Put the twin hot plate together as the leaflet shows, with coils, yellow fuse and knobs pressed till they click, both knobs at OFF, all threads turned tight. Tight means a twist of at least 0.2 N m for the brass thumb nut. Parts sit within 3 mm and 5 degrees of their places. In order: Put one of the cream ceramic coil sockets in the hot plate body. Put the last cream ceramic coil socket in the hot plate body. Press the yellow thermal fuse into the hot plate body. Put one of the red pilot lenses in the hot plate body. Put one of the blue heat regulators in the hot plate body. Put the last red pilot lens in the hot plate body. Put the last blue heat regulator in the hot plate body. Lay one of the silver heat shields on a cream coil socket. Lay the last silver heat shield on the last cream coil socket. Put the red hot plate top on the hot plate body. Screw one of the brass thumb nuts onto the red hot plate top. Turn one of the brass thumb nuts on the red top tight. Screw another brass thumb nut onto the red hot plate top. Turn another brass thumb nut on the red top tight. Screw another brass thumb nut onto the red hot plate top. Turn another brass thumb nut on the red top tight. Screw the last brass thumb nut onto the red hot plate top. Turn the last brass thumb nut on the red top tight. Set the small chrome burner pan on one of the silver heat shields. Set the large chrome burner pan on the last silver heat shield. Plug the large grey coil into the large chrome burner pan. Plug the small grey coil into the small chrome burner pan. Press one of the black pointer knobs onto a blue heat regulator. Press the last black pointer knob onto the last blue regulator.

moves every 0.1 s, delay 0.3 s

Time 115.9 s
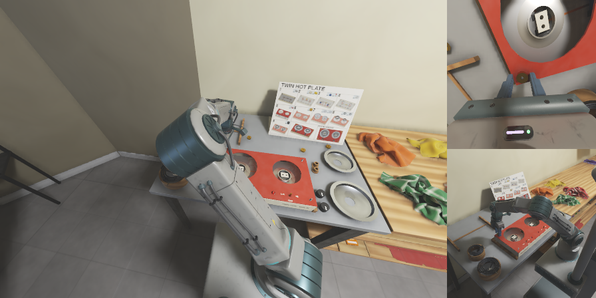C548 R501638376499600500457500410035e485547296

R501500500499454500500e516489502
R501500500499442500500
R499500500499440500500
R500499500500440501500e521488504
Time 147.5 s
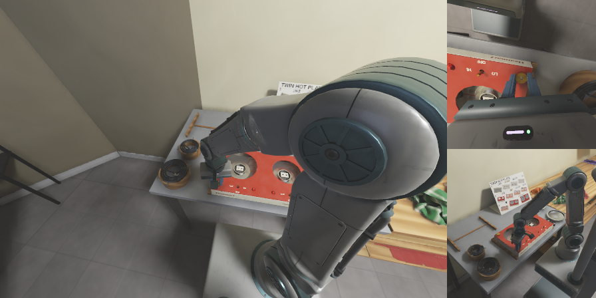C548 R493639328500600501400500492023e529520276

R500500500500559500500
R500500500500560500500
R500500500500560500500
R500500500500560500500
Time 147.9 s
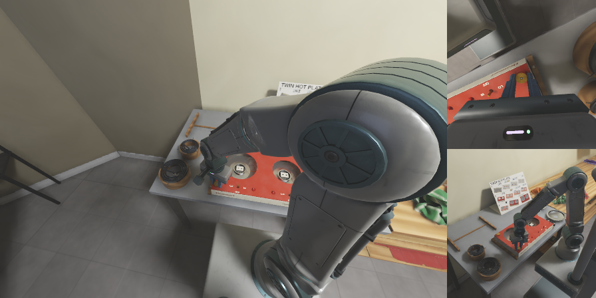C548 R493639328500600501426499567023e529520276

R500500501500559500500
R500500501501559500500
R500500501501560500500
R500500501501560501500
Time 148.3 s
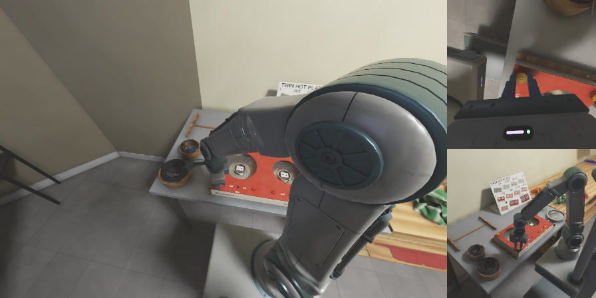C548 R493639328500600501501499600023e528520275

R500500501501560501500
R500500501501559500500
R500500501501559500500
R500500501501560500500
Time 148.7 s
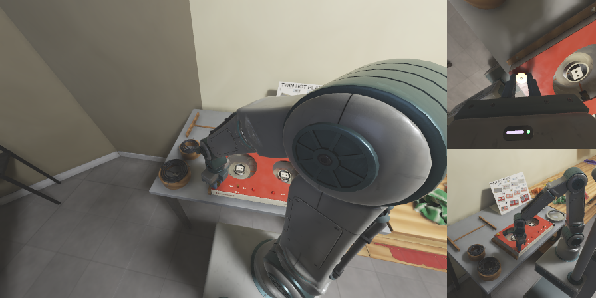C548 R493639327500600501575500566023e528520275

R500500501501560500500
R500500501501559500500
R501499501501559500500
R501499501501557500500
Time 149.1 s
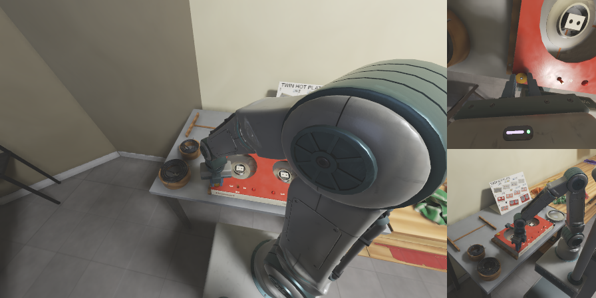C548 R492639327500600501599500488023e527520275

R501499501501546500500
R501499501501533500500
R501499501501526500500
R501499501501525500500
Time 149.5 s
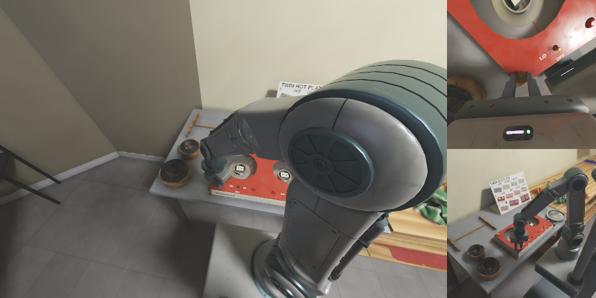C548 R492639327500600501560501420023e526520274

R501499501501524500500
R501499501501524500500
R501499501501524500500e497500497
R501499501501524500500
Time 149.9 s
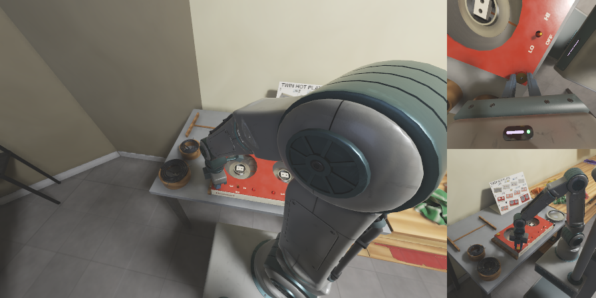C548 R492639327500600501525501403023e526520274

R501499501501524500500
R501499501501523500500
R501499501501518500500
R500500500500500500500
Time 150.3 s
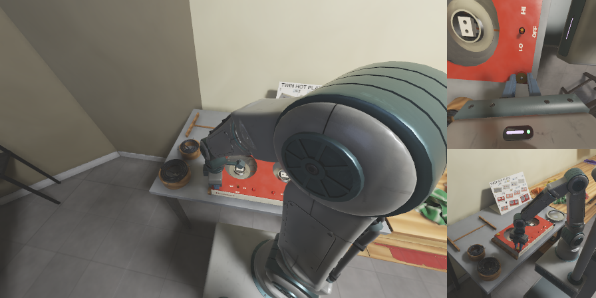C548 R492639327500600501492501400023e525520273

hold
hold
hold
hold
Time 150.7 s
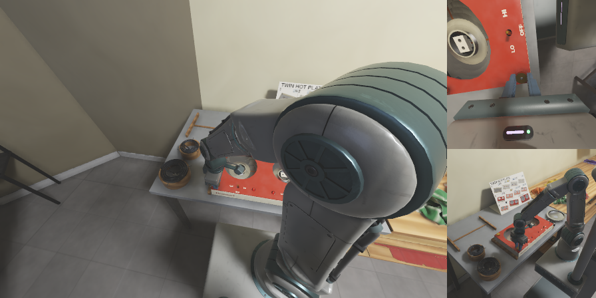C548 R492639327500600501478501402023e525520273

hold
R500500500500502500500
R500500500500504500500
R500500500500504500500
R500500500500503500500
hold
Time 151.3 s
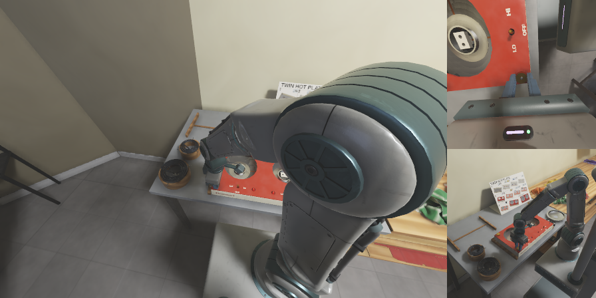C548 R492639327500600501478501402023e525520273

hold
R500500500500501500511
hold
hold
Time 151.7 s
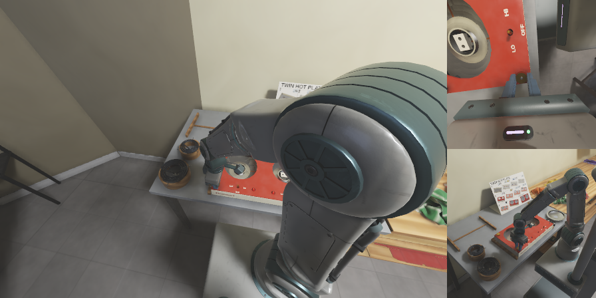C548 R492639327500600501476501403023e525520273

hold
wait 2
R505489502500499500500
R512479506500496500500
R527480514500489500500
